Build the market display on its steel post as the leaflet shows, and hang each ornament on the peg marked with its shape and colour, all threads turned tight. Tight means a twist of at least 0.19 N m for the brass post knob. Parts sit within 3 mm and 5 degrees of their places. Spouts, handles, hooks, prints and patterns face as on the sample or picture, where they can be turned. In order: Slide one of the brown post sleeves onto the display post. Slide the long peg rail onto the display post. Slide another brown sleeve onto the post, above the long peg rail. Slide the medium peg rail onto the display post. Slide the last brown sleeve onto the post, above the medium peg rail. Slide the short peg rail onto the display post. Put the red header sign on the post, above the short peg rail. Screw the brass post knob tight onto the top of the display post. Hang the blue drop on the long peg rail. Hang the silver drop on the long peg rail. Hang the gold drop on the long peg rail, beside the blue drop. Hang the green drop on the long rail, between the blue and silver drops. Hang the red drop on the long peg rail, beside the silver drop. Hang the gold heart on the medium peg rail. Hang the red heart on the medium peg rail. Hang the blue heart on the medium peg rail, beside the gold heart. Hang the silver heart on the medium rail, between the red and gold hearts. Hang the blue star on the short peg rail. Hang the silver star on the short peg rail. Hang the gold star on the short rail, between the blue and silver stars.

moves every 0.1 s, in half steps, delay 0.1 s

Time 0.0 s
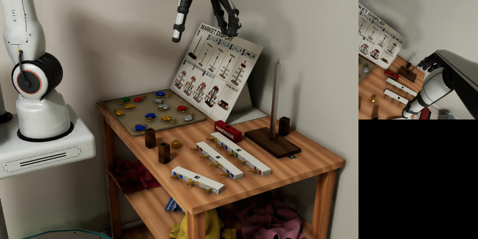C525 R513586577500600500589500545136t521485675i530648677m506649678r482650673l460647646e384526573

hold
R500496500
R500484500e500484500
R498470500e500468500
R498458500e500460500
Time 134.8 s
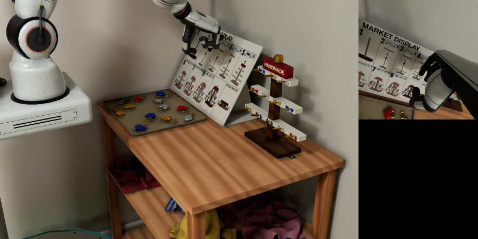C525 R514630667499598520593494535024t523535655i524598656m509562606r486557593l470555584e421503593

R423572576501476506500t500501500
R423576576503476506500
R425574574503476506500t501502500
R426578570501476506500
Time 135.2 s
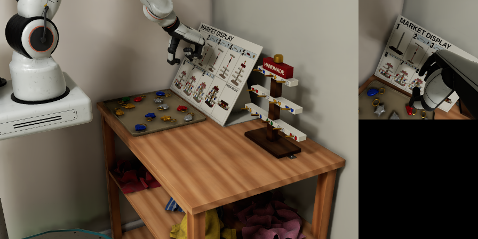C525 R498646684492598519586497552022t523535655i524597656m509562606r486557593l470555584e426508603

R428578568501476506500
R432582566503476506500
R435582561504478504500
R446574550506482504500
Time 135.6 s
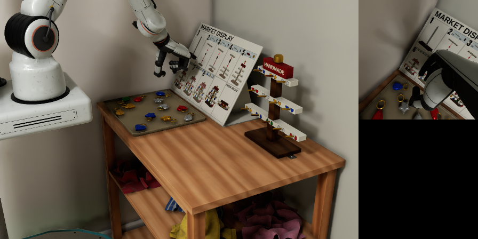C525 R483663698485597517575500566021t524536655i524597656m509562606r486557593l470555584e431518616

R454568540508484503500
R472550524508488501500
R483536511506494501500
R496516504506498501500
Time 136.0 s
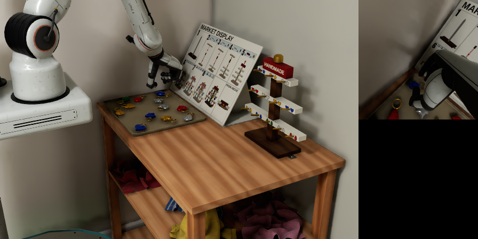C525 R475675705482596519569499573021t524536655i524597656m509562605r486557593l470555584e435526624

hold
hold
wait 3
R500498496
R502498496
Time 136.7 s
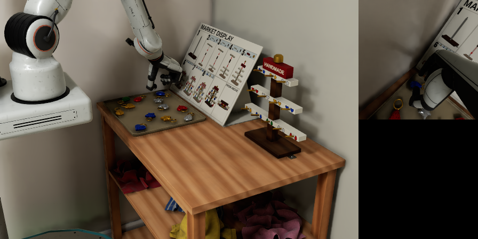C525 R475676705481596521569498573021t524536655i524597656m509562605r486557593l470555584e435527624

hold
hold
hold
R496508498500502500500
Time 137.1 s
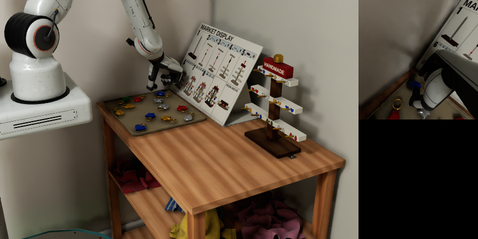C525 R476676705481596521569498573021t524536655i524597656m509562605r486557593l470555584e436527624

R496518498500504500500
R496526500500504500500
R498526500
R498524498
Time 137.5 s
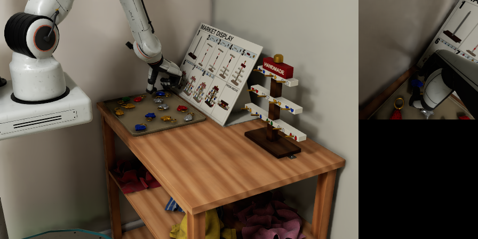C525 R475681705482596521570498571021t524536655i524597656m509562605r486557593l470555584e437530627

R498520498
R498510498
hold
hold
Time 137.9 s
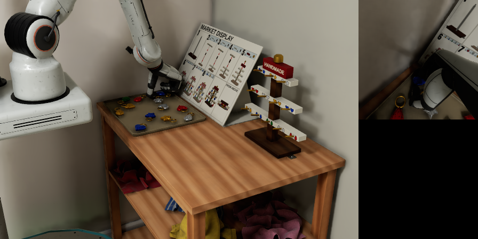C525 R475684705482596521570498571021t524536655i524597656m509562605r486557593l470555584e438532628

R498498498t500502500i500497500
Rt500504500i501495500
Rt500504500
Rt500504500i501495500
Ri500495500
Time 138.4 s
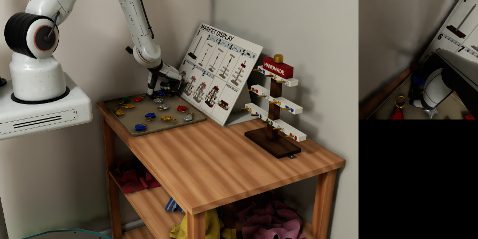C525 R475685705482596521570498571016t524540655i525592656m509562605r486557593l470555584e438532628

Rt500502500i500495500
Rt500502500i500495500
Rt500499500i500499500
Rt500501499i500498499m500500497r500501498l500501498
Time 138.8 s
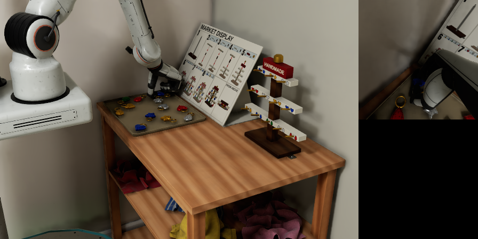C525 R475684705482596521570498571012t524541655i525588657m509562605r486557593l470555584e438532628

Rm500499495r500500496l501500496
Rt501504499i501496499r500500496l501501496
Rm500500495r500500496l501501496
Rm500500496r500501496l500501497
Rt500504499m500500496l500501497
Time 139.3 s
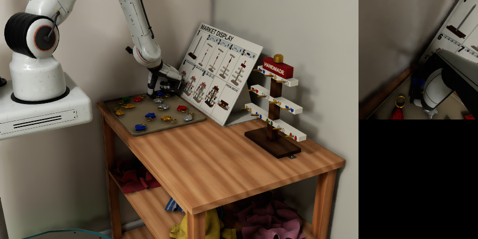C525 R475684705482596521570498571011t525542655i525587657m509561599r486557588l470557580e438532628

Rm500501497r500501497l500501497
R500496498m500501497r500501497
R501486494500496496500i500496498r500502498
R503472486501494490500m500501498r499502498
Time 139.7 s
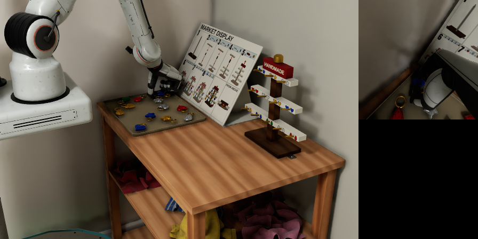C525 R475684705482596521570498572011t524542655i525587657m509562595r486558584l469558576e437532628

R511460467500490482500l501500499
R523458448500486476500
R534462427501484470500m500500499r500501499
R542468411499482468500m500500498r500501499l500500499
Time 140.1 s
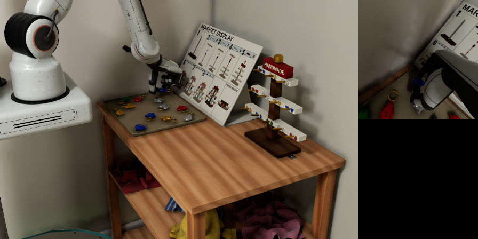C525 R479676697496598520562487577012t524542655i525587657m509563593r485560583l469558575e436524620

R546474404499482468500
R549480402499482470500r500500499
R551486400499482470500
R555488398499482470500
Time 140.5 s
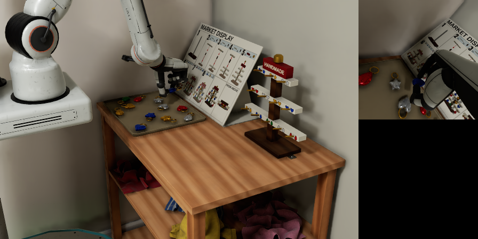C525 R491671676517596520546474585012t524542655i525587657m509563592r486560582l469558575e442520609

R555492396496482472500
R557494399496482472500
R557498400498482472500
R559500401498482472500
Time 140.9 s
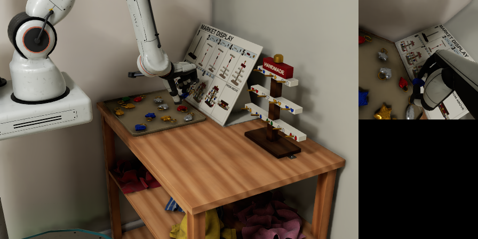C525 R504668655536591523527467590012t524542655i525587657m509563592r486560582l469558575e451522595

R561500401496482472500
R561502401496482474500
R565502401496482474500
R564504405496482474500
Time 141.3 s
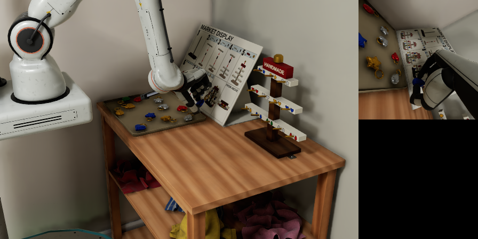C525 R517668636549583527509465593012t524542655i525587657m509563592r486560582l469558575e458525582

R567506403496482472500
R566508407496482472500
R570508412496480472500
R571510422496480472500
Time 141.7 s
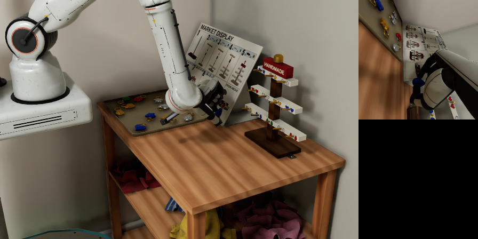C525 R532669616562571534487467593012t524542655i525587657m509563592r486560582l469558575e466534566

R566510435496482474500
R556510455498484478500
R542508476498488482500
R527506490497494488500
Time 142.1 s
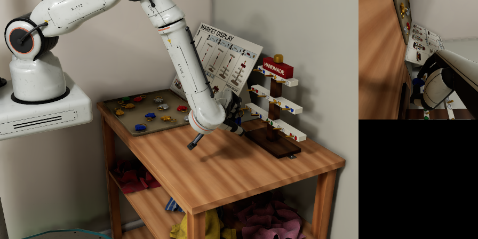C525 R548671601569557544465473590012t524542655i525587657m509563592r486560582l469558575e472548554

R512502499499498494500
hold
hold
hold
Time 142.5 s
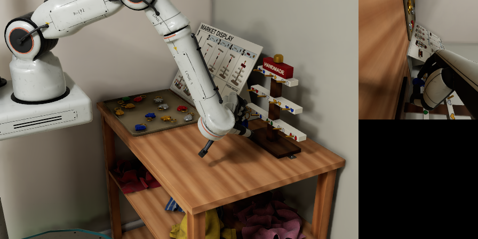C525 R551672600570555545462476589012t524542655i525587657m509563592r486560582l469558575e473550554

hold
hold
R498496504
hold
hold
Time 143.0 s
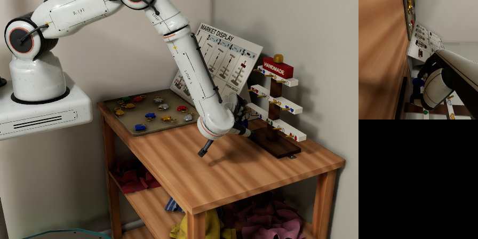C525 R551672601571555545462476589012t524542655i525587657m509563592r486560582l469558575e472550554

hold
R502498502504500502500
R507498507508500505500
R513500509508500503500
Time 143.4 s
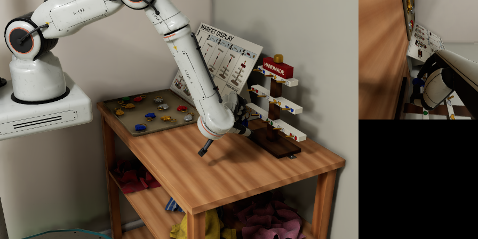C525 R551672601570555545463474589012t524542655i525587657m509563592r486560582l469558575e473550554

R517504512508500503500
R515512509
R511514507
R504510502500500498500
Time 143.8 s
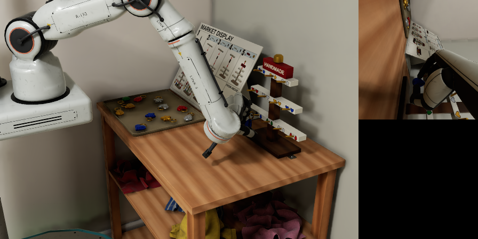C525 R555673604568555548464469588012t524542655i525587657m509563592r486560582l469558575e475555555

R500502500
hold
hold
Rt500502499i500498499
Rt501500500i500499500
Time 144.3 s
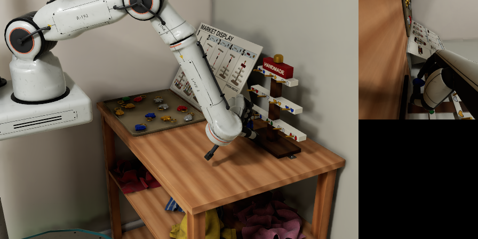C525 R556674604569554548463469588012t524542655i525587657m509563592r486560582l469558575e475557555

Rt500499500i500501500
Rt500498500i500502500
Rt500497500i500503500
Rt500495500i499507500m500499503r500499503l500499502
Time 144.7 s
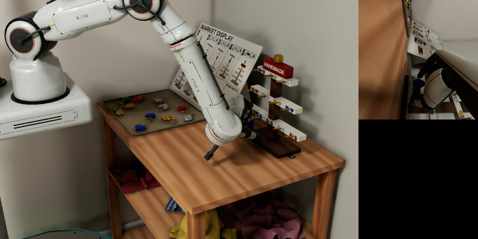C525 R556675604569554548463469588015t524540655i525589657m509563592r486560582l469558575e475557555

Rt500494500i499508500m500499508r500500505l500500504
Rt500497500m500499510r500500506l500499505
Rm499500509r500500505l501500504
Rm499500506
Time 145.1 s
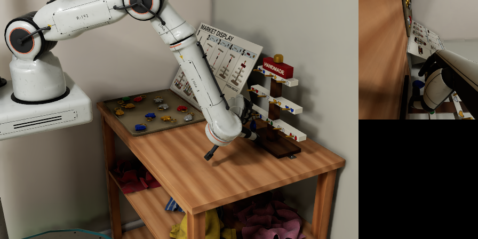C525 R556675604569554548463469588022t524535655i524597657m509562602r486560588l469557580e475557555

Rr500500503l501500502
Rm500500502r500500503l500500502
Rl500500502
Rr500499502l500500502
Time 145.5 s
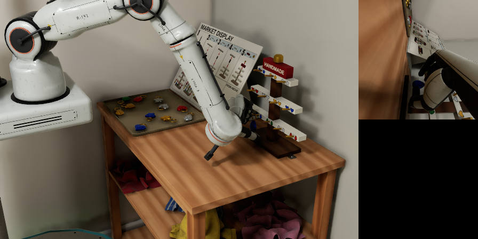C525 R556675604569554548463469588022t524536655i524597657m509562605r486559592l469557582e475557555

R492496497
R483494492r500499501l501499501
R475492488500502500500r500499501l501499501
R469490487500508502500r500499501
R466490495502518504500
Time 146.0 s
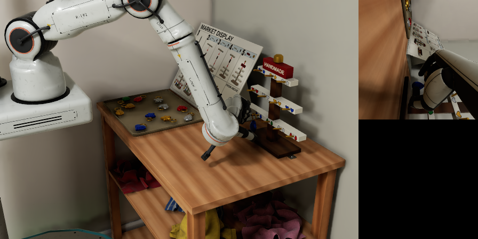C525 R552674602569554547465469588022t524536655i524597657m509562605r486558593l470556584e474553553

R461488507503528506500
R460488519505536506500
R459488531507544509500
R463490537507548509500
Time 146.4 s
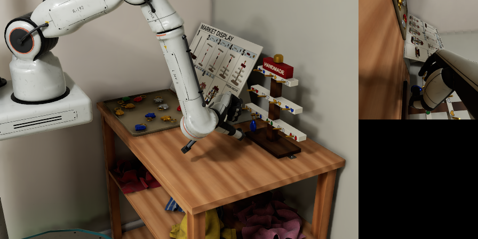C525 R544671603576557532488465593022t524536655i524597657m509562605r486557594l470556584e470544559

R467490539505548508500
R468490543505546508500
R472490544507546509500
R474490546507546511500
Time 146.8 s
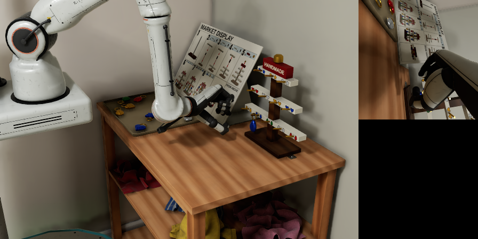C525 R538670610578562509520461590022t524536655i524597657m509562605r486557594l470556584e468538572

R474490550507546511500
R474488550505548510500
R471488552505548512500
R471488554505548514500
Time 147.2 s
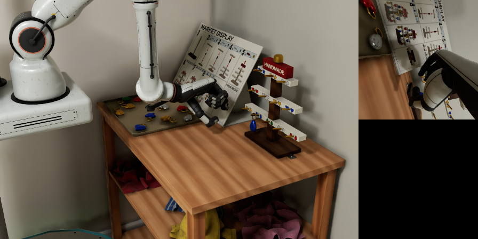C525 R533669618571569486553460575022t524536655i524597657m509562605r486557594l470556584e461532595

R471486556505550514500
R469486556505548514500
R469488554505546516500
R471490552505546516500
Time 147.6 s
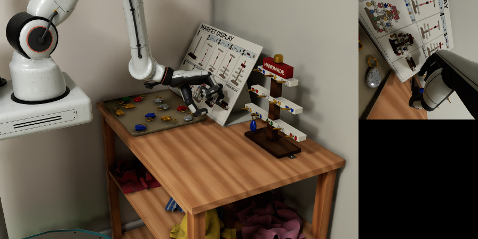C525 R525667627554577466580466548022t524536655i524597657m509562605r486557594l470556584e446526613

R472492550503544516500
R470494548502542518500
R470496544502540518500
R472500542500540518500
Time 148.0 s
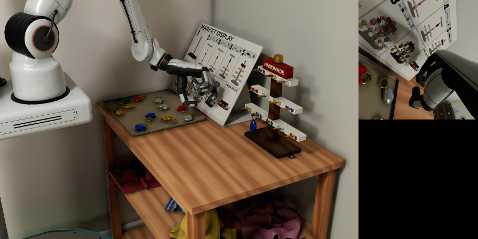C525 R516667638526585453597478514022t524536655i524597657m509562605r486557594l470556584e436526623

R471506538498542520500
R469514533498542522500
R474524524498536518500
R481530514497532514500
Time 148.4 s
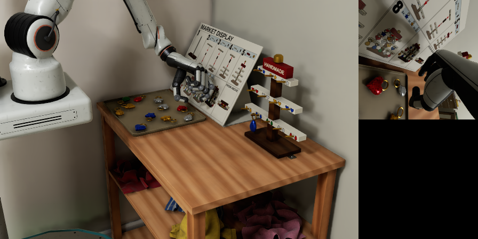C525 R507669645498586449598492483022t524536655i524597657m509562605r486557594l470556584e437533630

R490530505497522510500
R498522500499514506500
R500510498
hold
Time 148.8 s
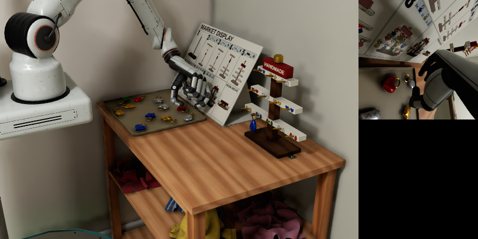C525 R505675646485585449595498469022t524536655i524597657m509562605r486557594l470556584e440540633

hold
hold
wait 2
R503498494
hold
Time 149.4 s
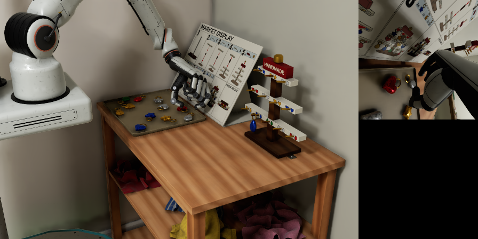C525 R505675646485585449595498469022t524536655i524597657m509562605r486557594l470556584e440540633

hold
hold
Rt500504500i500495500
Rt500506500i500494500
hold
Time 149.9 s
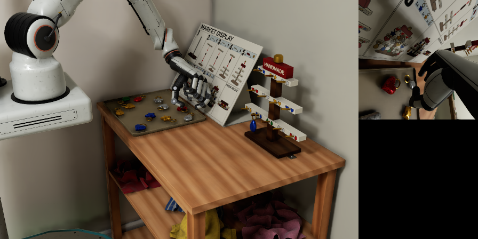C525 R505675646485585449595498469018t524539655i524594657m509562605r486557594l470556584e440540632

Ri500497499
Ri500498499
Rt500501500
Rt500499499i500497499
Rt500499500i500499500
Rt500502499i500497499
Rt500501500i500501500
hold
Ri500501500
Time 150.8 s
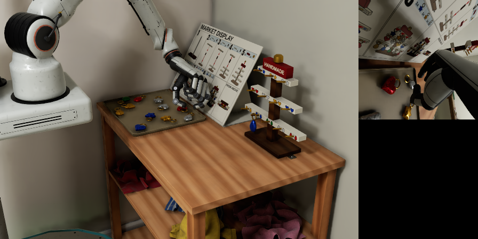C525 R505675646485585449595498469013t524543654i525591656m509562605r486557594l470556584e440540633

hold
R498500498
R498510498
R498520498
R498526498
R498526496
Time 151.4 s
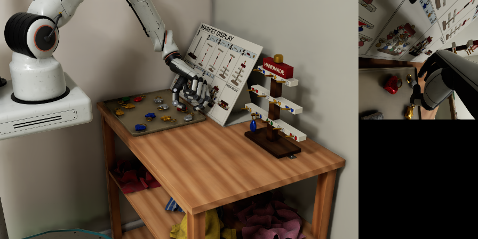C525 R505679646485585449595498469013t524542654i525591656m509562605r486557594l470556584e441542634

R499524494
R498516496
R498508496
hold
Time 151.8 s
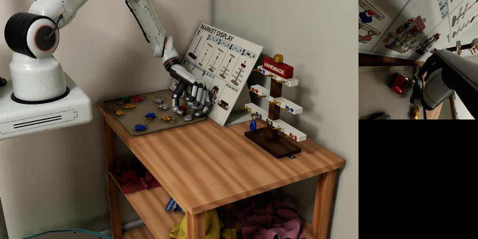C525 R505683645485585449595498469013t524542654i525591656m509562605r486557594l470556584e442545635

R500498498
hold
Rt500504500i500496500
Rt500505500i500495500
hold
